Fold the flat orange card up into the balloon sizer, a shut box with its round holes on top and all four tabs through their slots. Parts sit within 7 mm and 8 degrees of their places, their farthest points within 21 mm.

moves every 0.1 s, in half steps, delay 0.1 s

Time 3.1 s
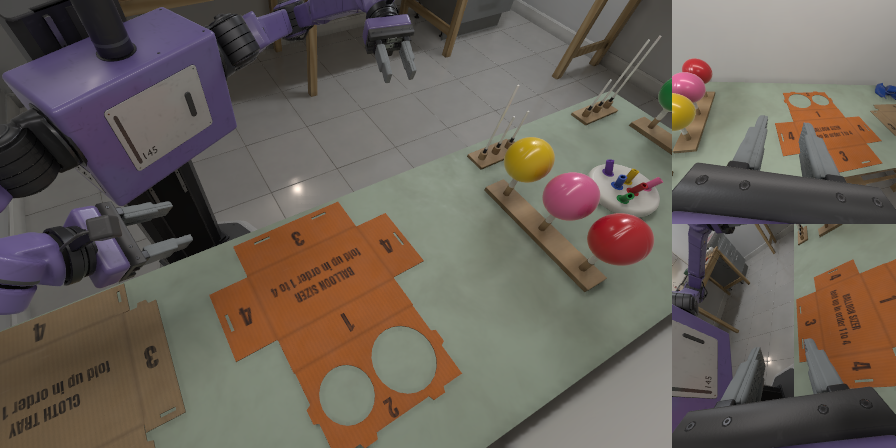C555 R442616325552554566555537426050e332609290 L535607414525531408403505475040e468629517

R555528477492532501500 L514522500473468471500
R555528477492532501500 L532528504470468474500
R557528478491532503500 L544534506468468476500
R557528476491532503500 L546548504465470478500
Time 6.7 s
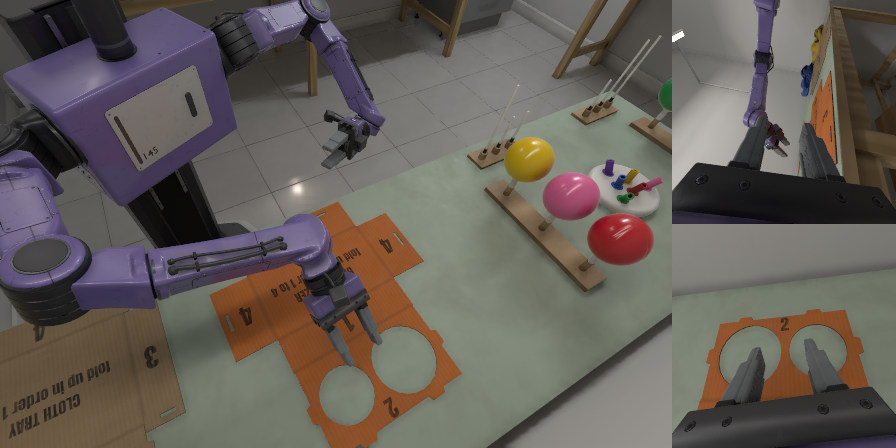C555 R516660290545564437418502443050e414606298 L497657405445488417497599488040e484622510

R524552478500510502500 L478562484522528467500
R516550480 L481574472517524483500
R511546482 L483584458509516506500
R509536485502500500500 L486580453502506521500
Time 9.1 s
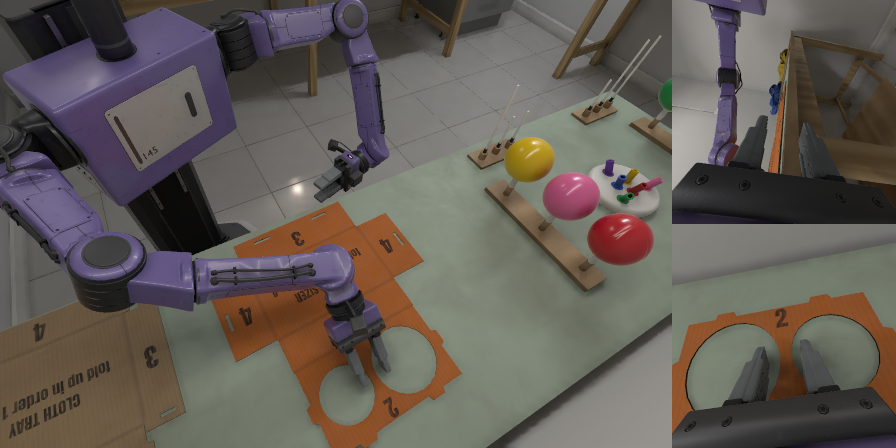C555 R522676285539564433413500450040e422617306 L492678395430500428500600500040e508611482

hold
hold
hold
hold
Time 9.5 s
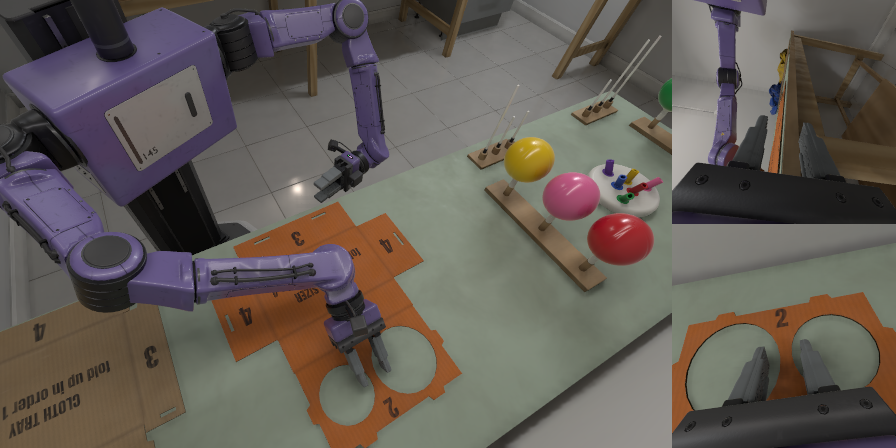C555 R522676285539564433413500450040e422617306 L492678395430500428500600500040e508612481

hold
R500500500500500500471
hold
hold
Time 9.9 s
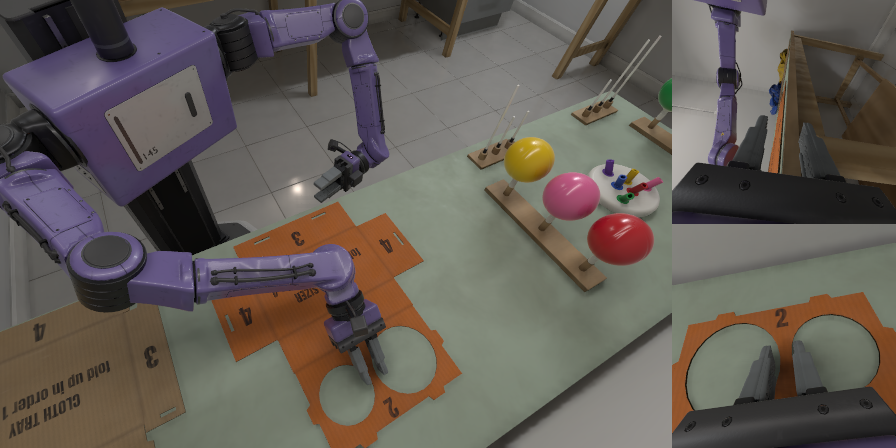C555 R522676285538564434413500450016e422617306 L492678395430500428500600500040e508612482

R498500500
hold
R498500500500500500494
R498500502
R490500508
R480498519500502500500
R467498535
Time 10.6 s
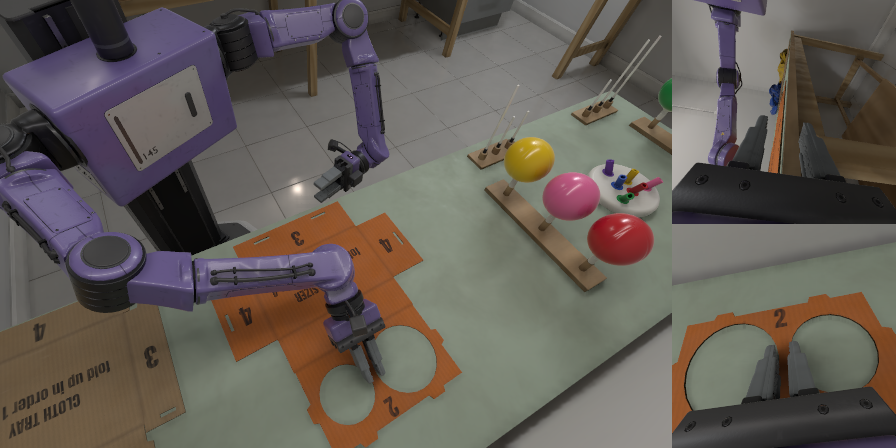C555 R522676285539564433413500450016e422617306 L492678395430500428500600500040e508612482

R457496549502504502500
R452496563
R449496568500504502500
R451500570
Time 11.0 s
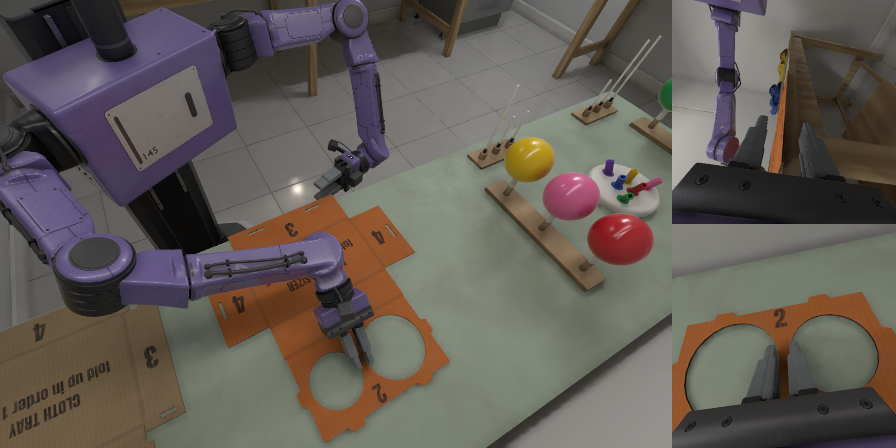C555 R515676293537564433413500451016e419613303 L492678395430500428500600500040e508612482

R454500567500504500500
R462500556
R470498543
R481498525
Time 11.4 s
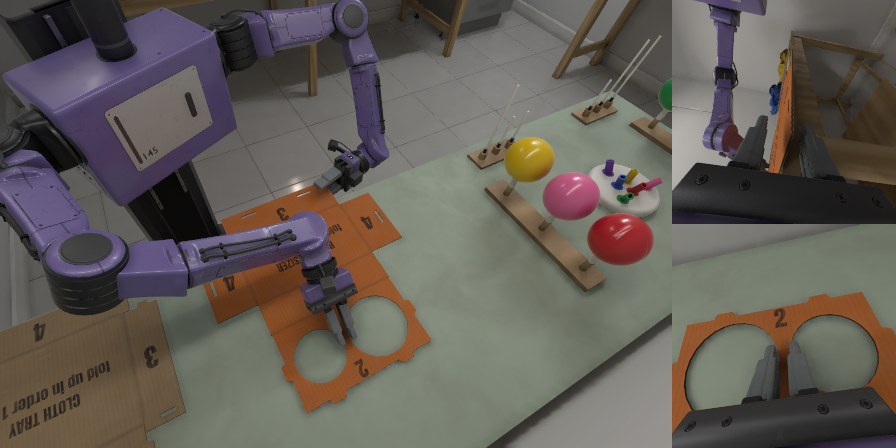C555 R508676303536564432412500453016e419610303 L492678395430500428500600500040e508612482

hold
hold
hold
L500500500500500500466
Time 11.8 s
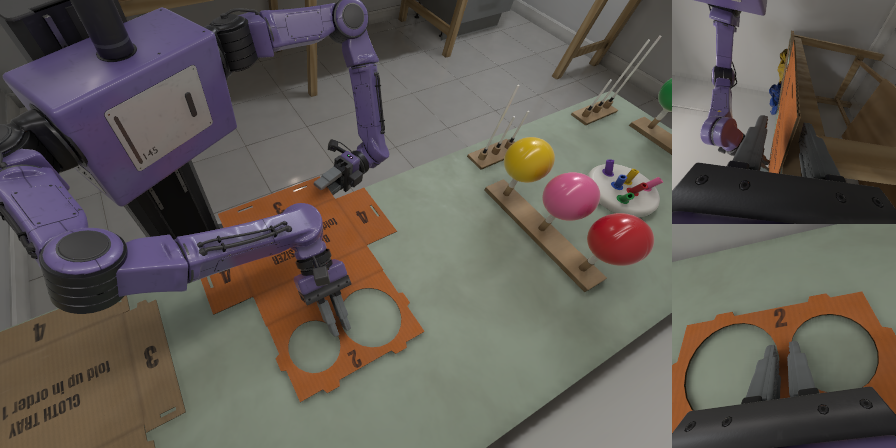C555 R506676305536564432412500453015e419610303 L492678395430500428500600500040e508612482

L498500500
L498502500
L496504499500498500500
L496504501500498500497
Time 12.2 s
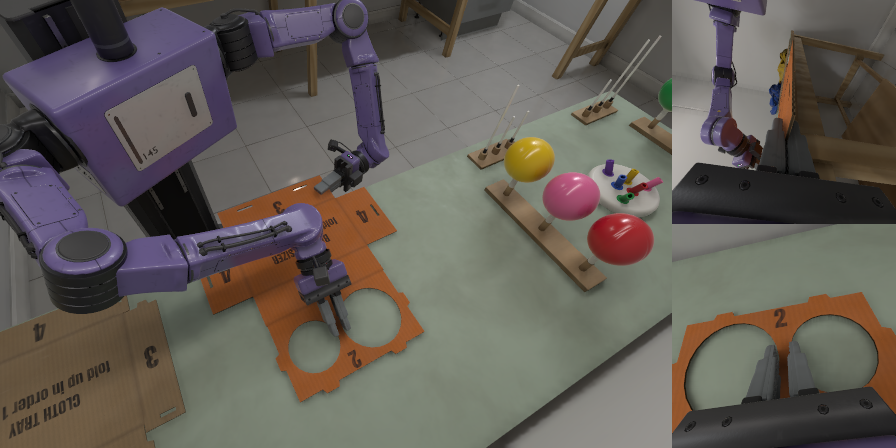C555 R506676305536564433412500453015e419610303 L492678395430500428500600500007e508612481

R500492502496500499500 L496502501504498503500
R497484506491500496500 L498498502511500506500
R494464509481500491500 L500492500520500512500
R491446515472500485500 L500488498530500515500
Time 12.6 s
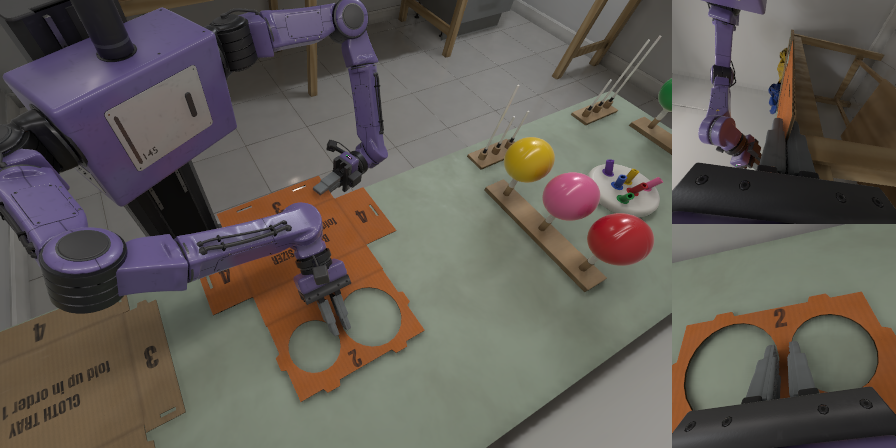C555 R506675305537563432412500452015e419609303 L491678395431501428499600502006e508612482

R488428522467500482500 L500488498531500518500
R486418530463500479500 L501490496530498515500
R481414539465498481500 L501492496524498512500
R477416549465498481500 L503494494519498509500
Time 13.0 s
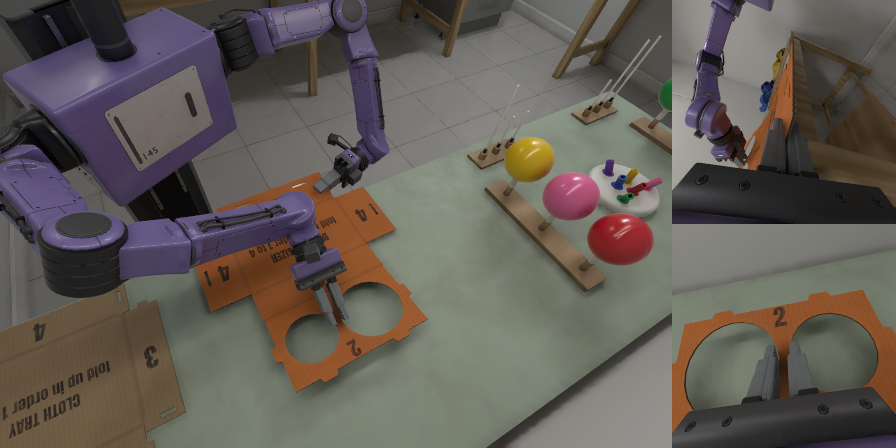C555 R505664308542544421412500453016e422600308 L491677396430506429490598518006e507608483

R472420556467498482500
R469428561469500482500 L501496492508498503500
R468436565471500483500
R468444565472500485500 L499498494504500503500
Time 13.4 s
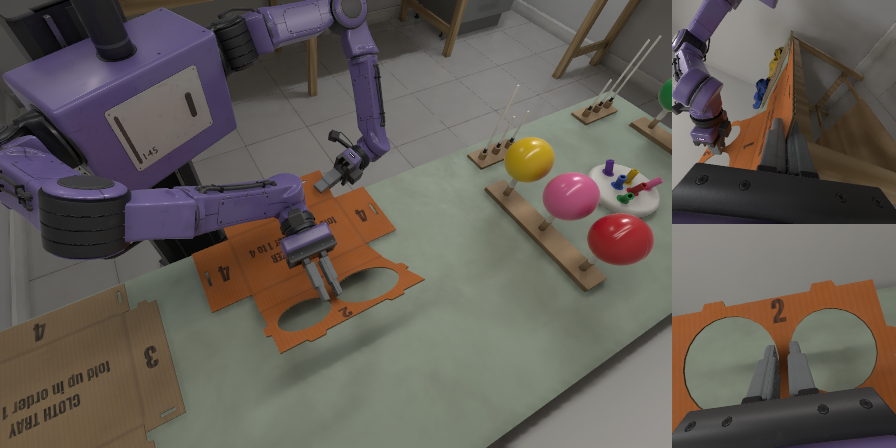C555 R501653314546527415412500453016e424592314 L491676396430509429487596524006e507607483

R472458556476500488500 L501498496
R478472541483500491500
R491490519494498497500
R503502496508498503540
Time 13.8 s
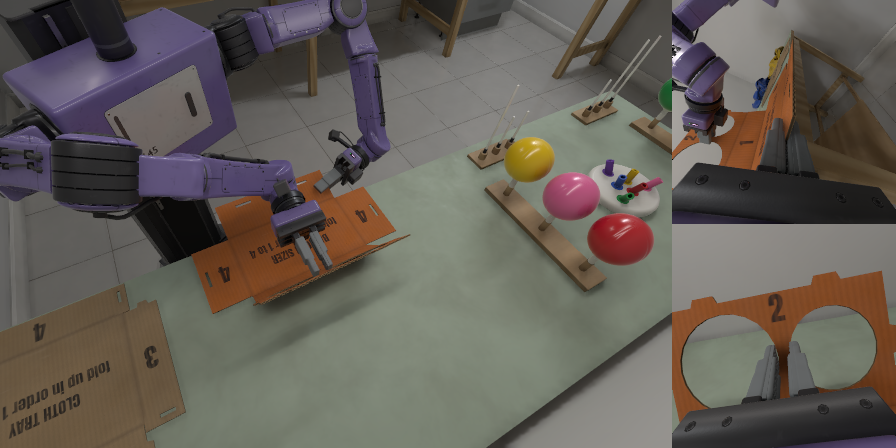C555 R497645323547510412412500453016e428584325 L491676396430509429487596525006e507607483

R517514471521498510540
R528514446532500516523
R540498426537500521500
R544478414539500521500
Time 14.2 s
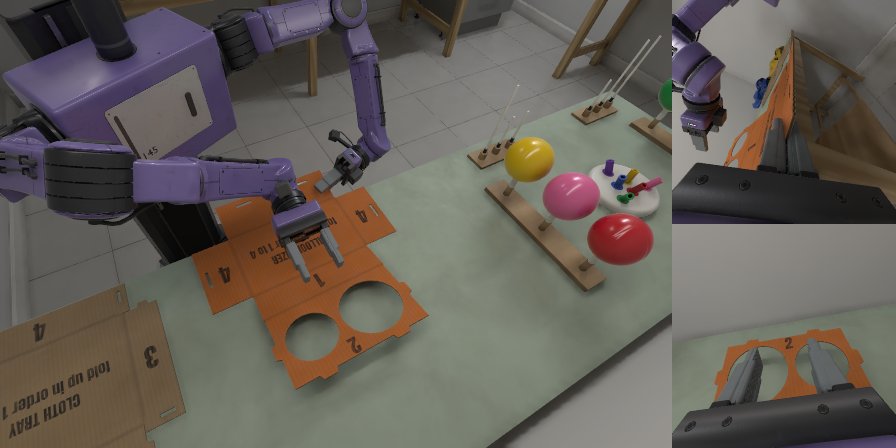C555 R499646321547519414412500453060e426586319 L491676395430509429487596525006e507607483

R540468424533500518500
R531468442524498512500
R518480467515498507500
hold
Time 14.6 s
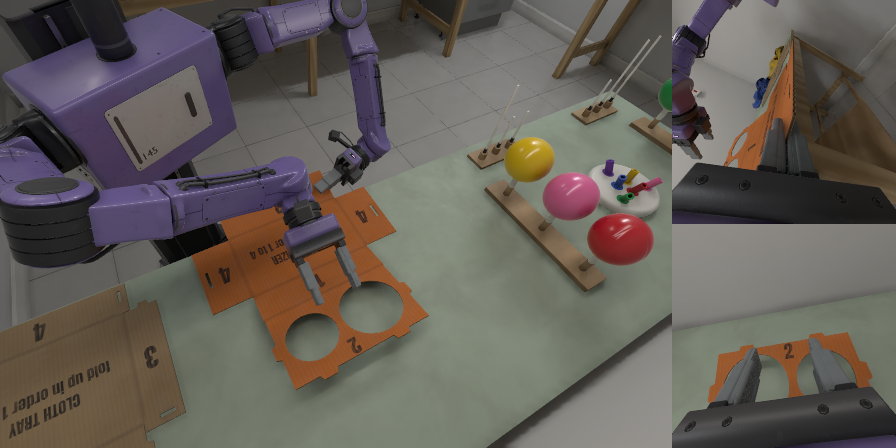C555 R505642308543541419412499453060e417589306 L491676395430509429487596525006e507607483

hold
hold
hold
R505504495504500503494
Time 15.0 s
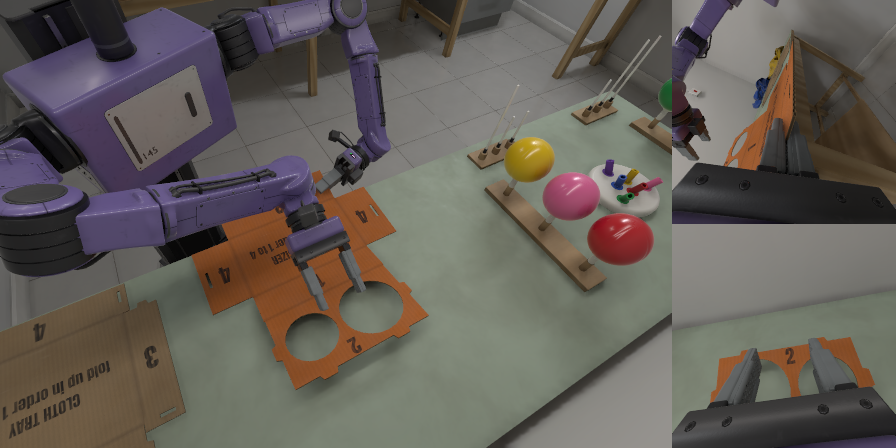C555 R506641307543543420412500452060e417590306 L491676395430509429487596525006e507607483

R513508486511500506500
R525518472522500512500
R537526462532500516500
R547530452539500521500
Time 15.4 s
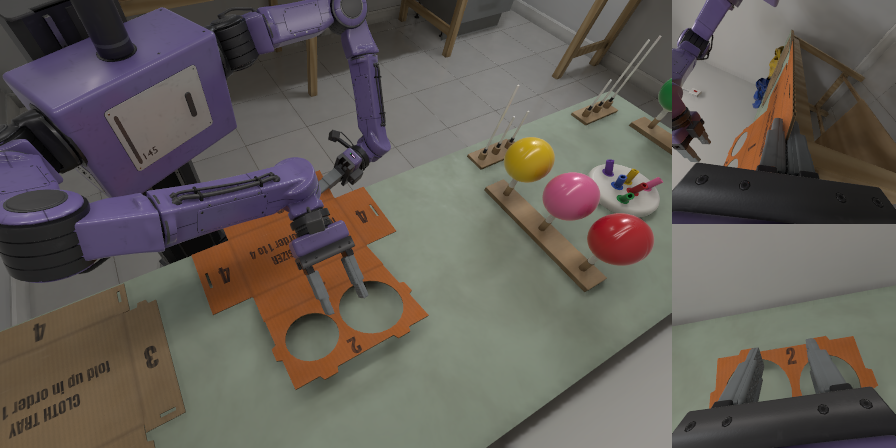C555 R509643303541552425412500452054e417593304 L491676395430509429487596525006e507607483

R552534448543500522500
R552540446544500524500
R552546446546500525500
R551562444544500524500
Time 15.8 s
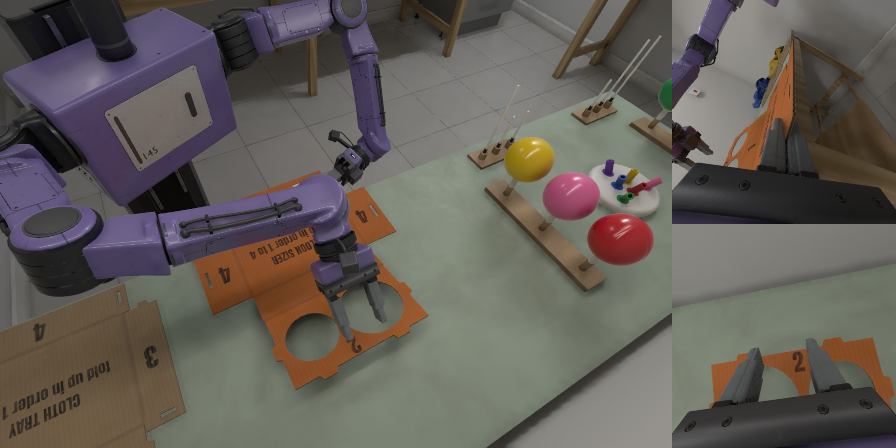C555 R516648296533570437412499453054e418598304 L491676395430509429487596525006e507607483

R546578445543500522500
R534592455536498517500
R521594471528498513500
R506574491517498507500
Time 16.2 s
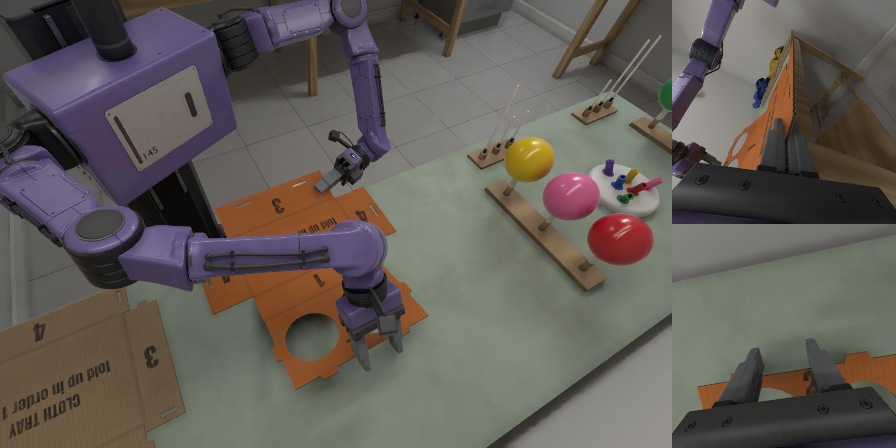C555 R523660288524586455412499453054e426607311 L491676395430509429487596525006e507607483

R497546508
R493510515500500500500
R491480517494500497500
R488446524489500494500
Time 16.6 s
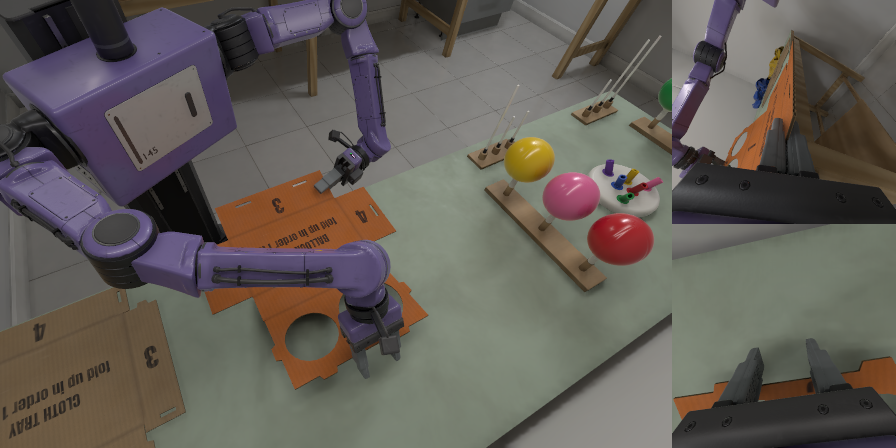C555 R523666288522588459412500453054e427612312 L491676395430509429487596525006e507607483

R483418536483500491500
R475398550478500488500
R471390562474500485500
R463394573472500485500
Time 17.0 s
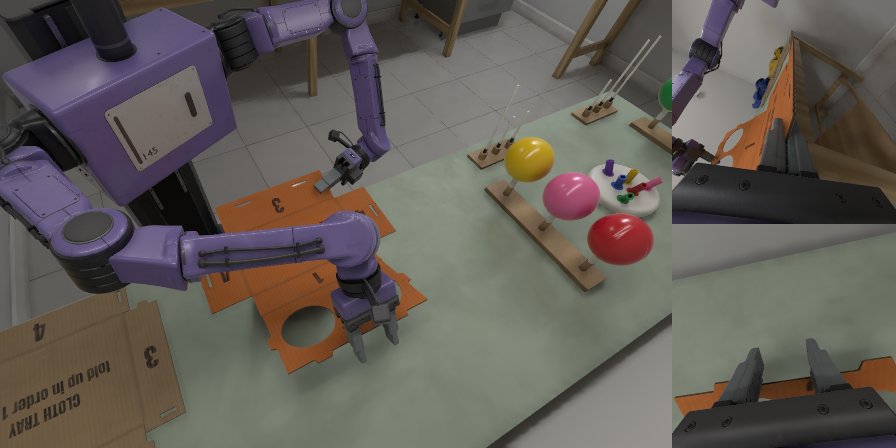C555 R520654292527583451412500453054e424606308 L491676396430509429487596525006e507607483

R459400580472500485500
R456410590474500487500
R453420595476500488500e484436509
R449432603478500488500
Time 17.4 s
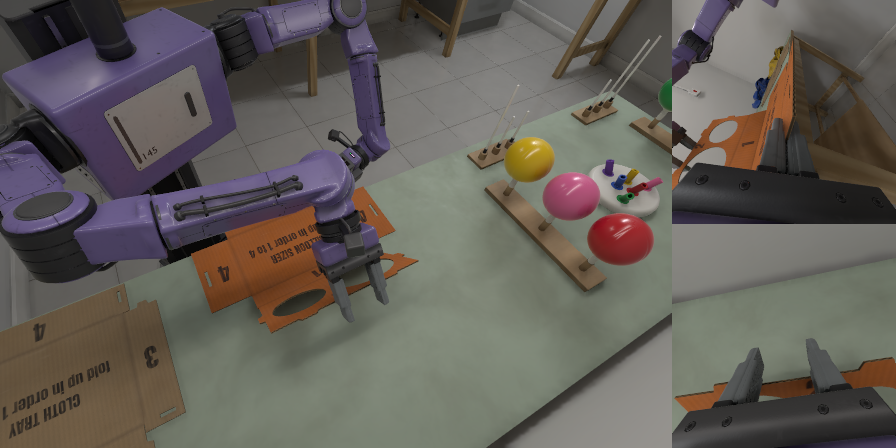C555 R513636306534570438412500453054e418591306 L491676396430509429487596525006e507607483

R444446608479500490500
R441462613483500491500 L501500494504500503500
R438480617489500496500 L501498494506500503500
R438498619492500497500 L501498494507500505500
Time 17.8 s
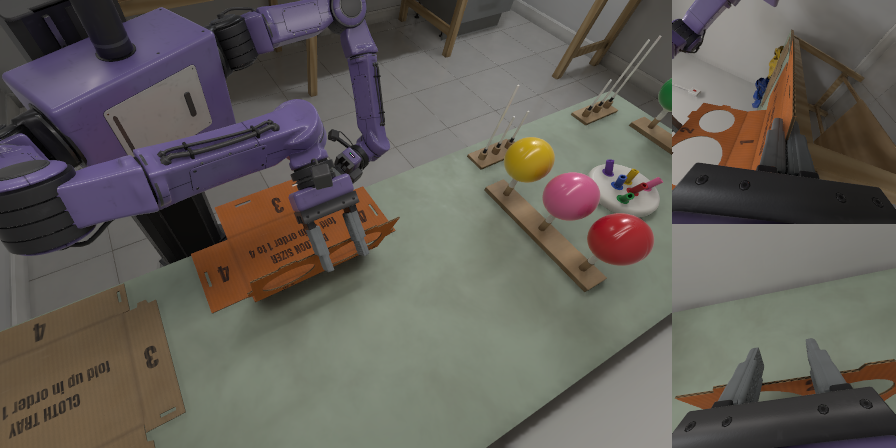C555 R504627322537562431412500453054e417582311 L491676396431509429486596526006e507606483

R438514617 L503496494511500506500
R439530615500500500500 L503496494517500509500
R441542611 L503492494522500512500
R445552602506500503500 L503492494529500517500
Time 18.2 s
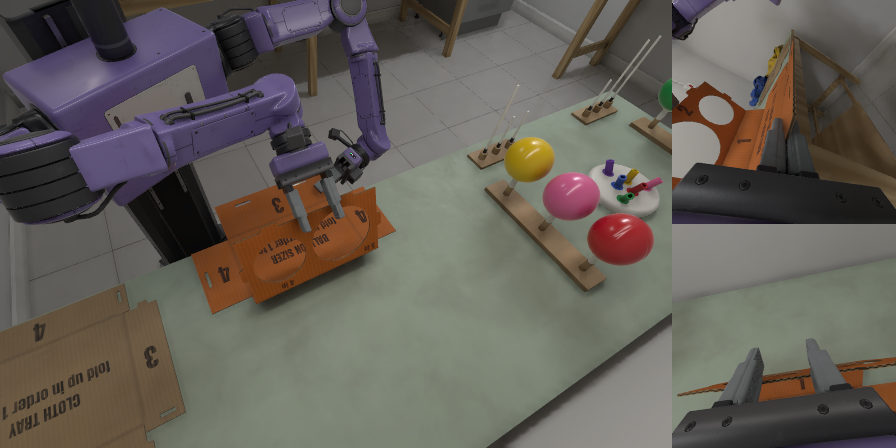C555 R496629338538560430412500452054e419578316 L491675395430511429484594530006e507606483

R451556591505500505500 L503488492537500521500
R458560578507498507500 L503488492542500524500
R464560567508496512500 L504488491546502525500
R469558559509492516500 L504488491546502525500
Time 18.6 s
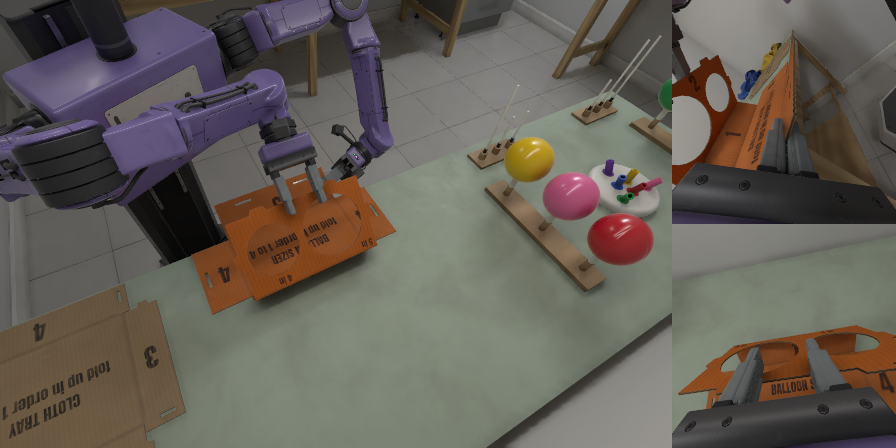C555 R489638353537563432412499452054e424579322 L492674394429516431474585547006e507602482

R472556552511488520500 L504488491546500525500
R475556548510486522500 L504488489546500527500
R478556543510484524500 L504490489548500527500
R481556539512484524500 L506490487546500527500
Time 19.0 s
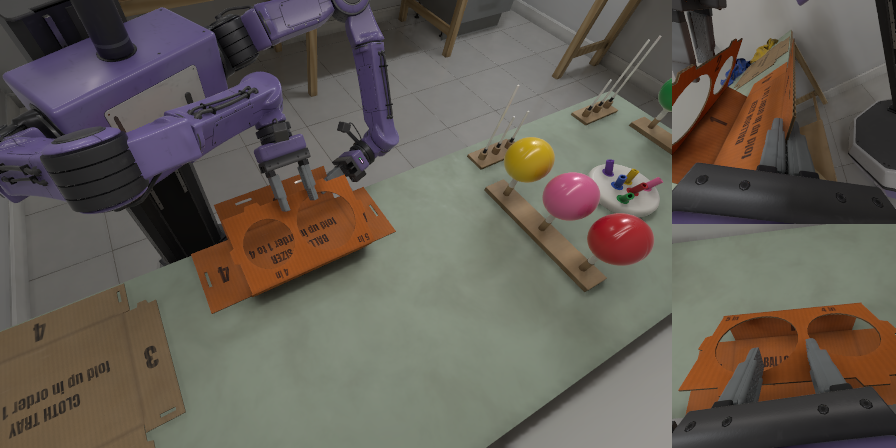C555 R484647361534570437416493447054e427584324 L493672393426523437465567565006e508596477

R484558534514484523500 L506492487546500525500
R486554530515486521500 L506494487542500524500
R488550524513488517500 L504494489539500521500
R491538517510492514500 L503496492530498515500
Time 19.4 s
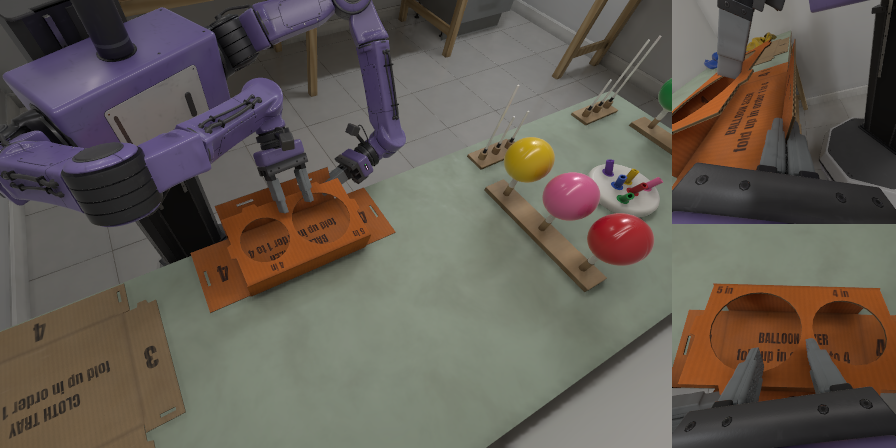C555 R482655366530578445422487439054e430590324 L494671391422527443458544579006e509591469

R494528511506494509500 L503496494521498510500
L501498496513498506500
L500500498
hold
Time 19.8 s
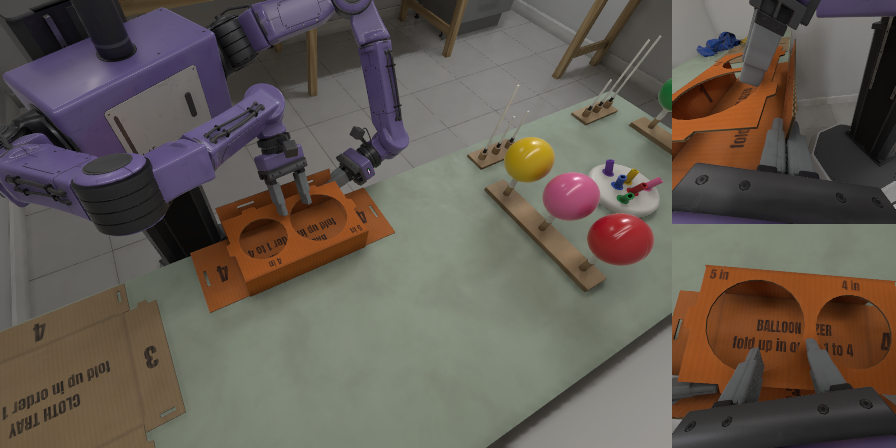C555 R481660368527581449424485437054e431594323 L494670390421529446455533583006e509589465

L500500500502500500500
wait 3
L500500498506500503500
L503500496511500506500
R498500502 L503500492522500512500
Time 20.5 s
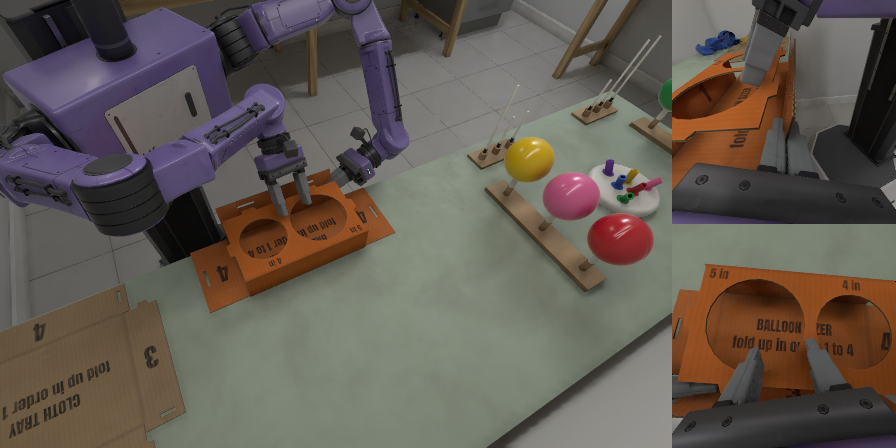C555 R481660368527582449424485436054e431594323 L494670390421529447455531584006e509589464

L506498491532498516500
L506498489537498519500
L506498489539498519500
L506500489535500519500
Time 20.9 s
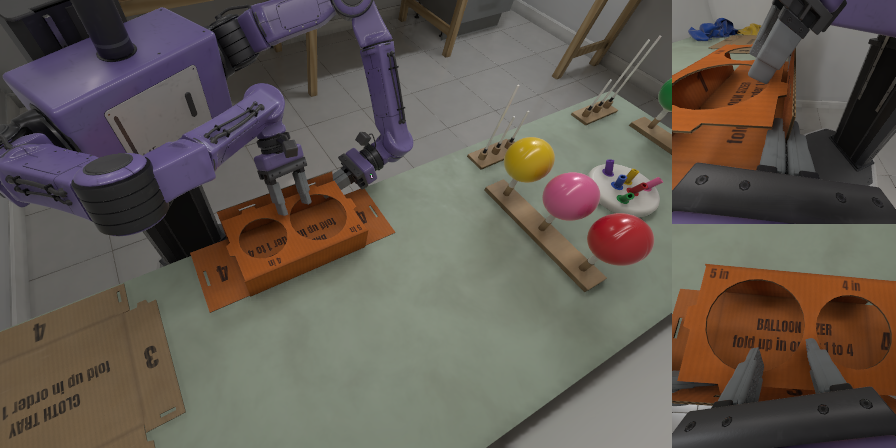C555 R481660369527581449424485436054e431594323 L495670389418531452453511587006e510588458

R500502502 L504500491530500515500
L503500492523500510500
R497502504 L503500494517498509500
hold
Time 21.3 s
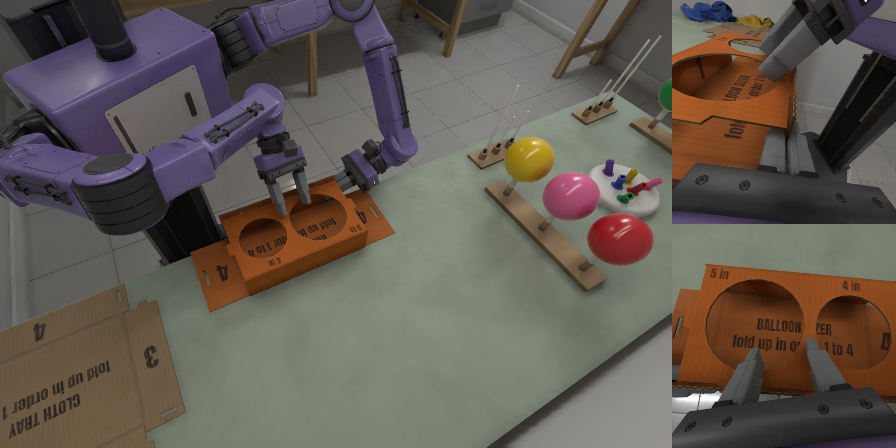C555 R481660369527581449424485436054e431594323 L495670388416531456453498588006e510587455

L501502496
hold
R497500504502498500500
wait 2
R503494494502496500500 L502500490504496503500
R509488483502492500500 L503500484504492501500
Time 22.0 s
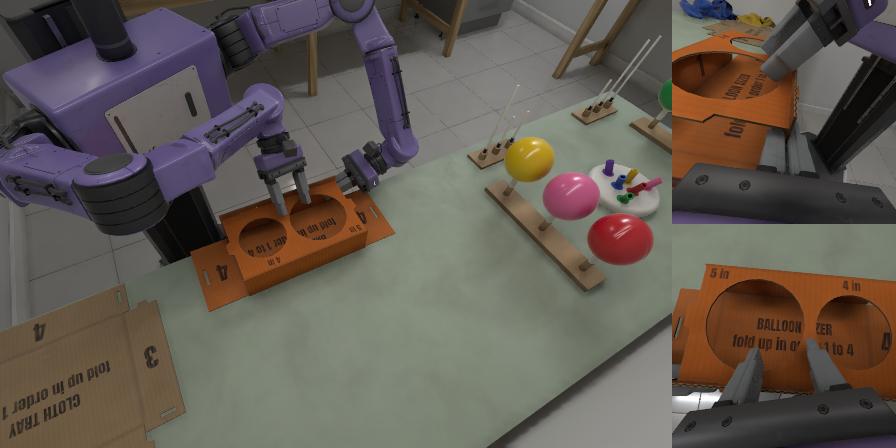C555 R480660369527581449424486437054e431594323 L495670388416531456453496588007e510587454

R518478467502486500500 L505500470502484500500
R525468450500482500500 L507502459500478498500
R531462439500480500500 L509502451496472497500
R532458435500478500500 L509502449496472497500
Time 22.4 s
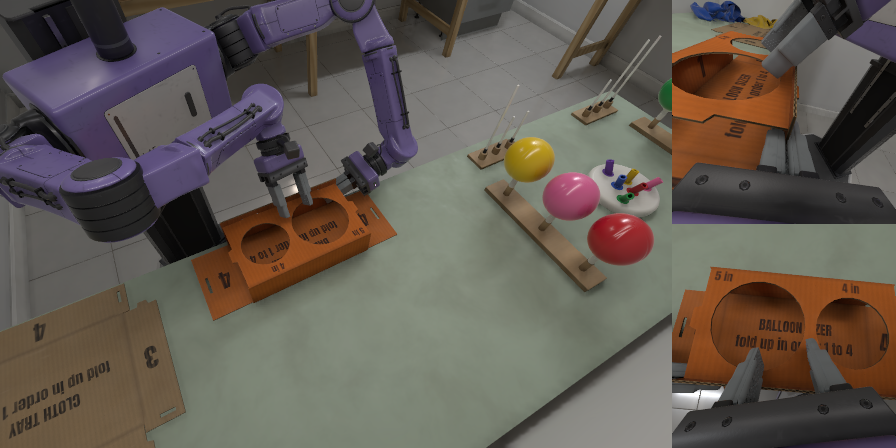C555 R482657365530582451428486432054e428593319 L496670384418531451448497585006e510587454

R532458435500478500500 L508500457496476497500
R528460434500478500460 L508500469498482498520
R510468435498486498460 L504498480
R488478433497494493460 L503498492500494500500
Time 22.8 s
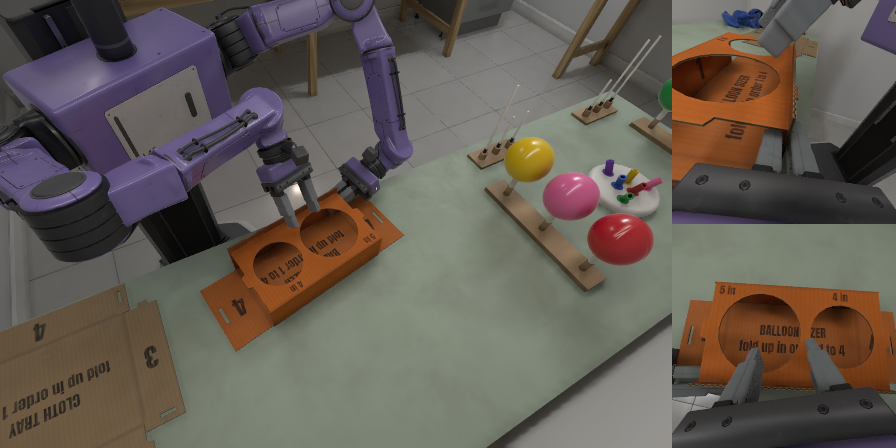C555 R487651355535582455436486424048e422591311 L497670377426531440437500578025e510587455

R468486431497500491483 L509494506
R460490430498504489500 L523490518
R456492429498506489500 L549480535500498500500
R456492429496506489500 L573472546502492498500
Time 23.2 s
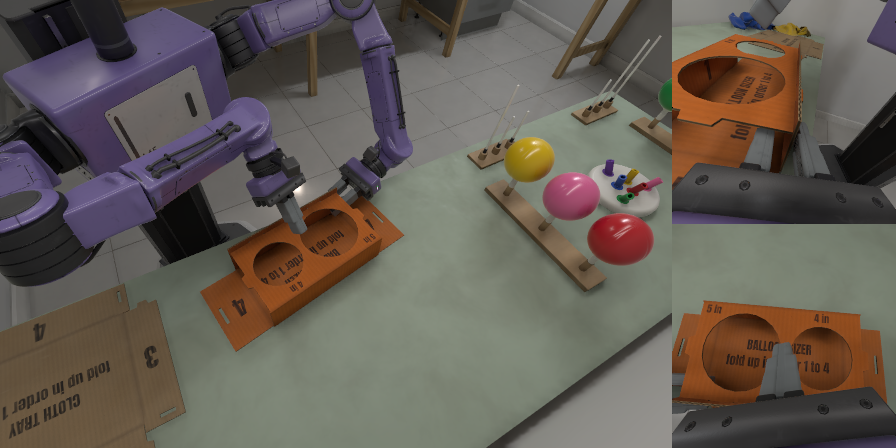C555 R484647342540580455438488423000e411590300 L499669378428531438435500576026e510587457

R456492429496506489500 L585470538507480497500
R455492431496504491500 L584472519511468496500
R455492431497504491500 L575478499515460497500e482466519
R456492429497506491500 L568484486517456495500
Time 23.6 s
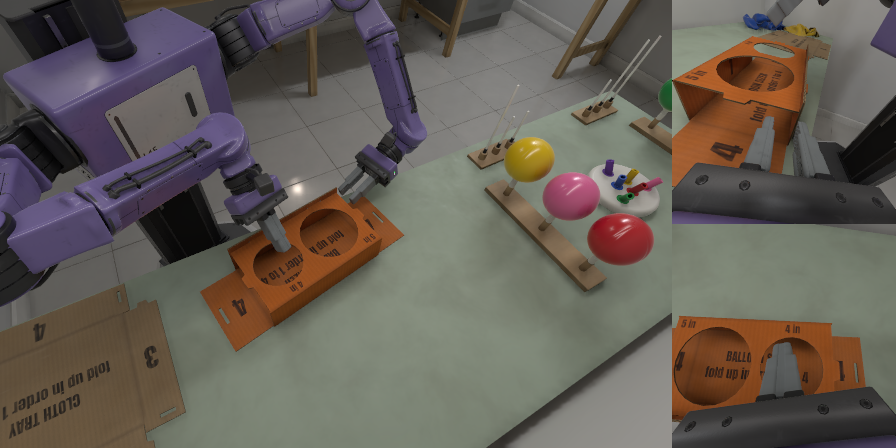C555 R478646333543577453435490425000e402590294 L511665383434534433429499570026e508585462

R456492427498506489500 L563488479517456495500
R458492427498506489500 L559490476518454493474
R456494429496504489500 L555490475515454495500
R456496429496504489500 L553490475516454493500
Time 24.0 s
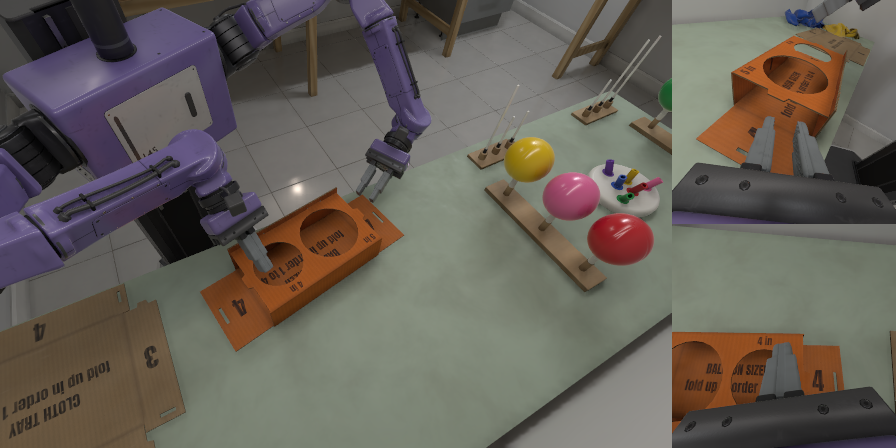C555 R471645321546574451433493426000e389591288 L521663380452542423414495551011e506579463

R456498429496504489500 L552492473515454495500
R456500429497506491500 L553492475518454493500
R460504428497506491500 L553494475517454495500
R466510427497506491500 L551494477515454495500
